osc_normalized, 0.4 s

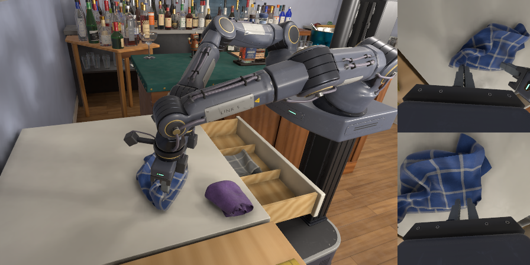R 601 57 810, 3 -4 -100, -67 -75 0, 15. L 688 184 851, 0 -21 -98, -57 -80 17, 2. Base. Camera 837 680 1301, -37 -79 -49, -91 41 4

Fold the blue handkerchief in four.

[0.001, 0.001, -0.080, -0.001, -0.006, 0.000, 0.72, 0.000, 0.000, 0.000, 0.000, 0.000, 0.000, 1.00, 0.000, 0.000, 0.000]
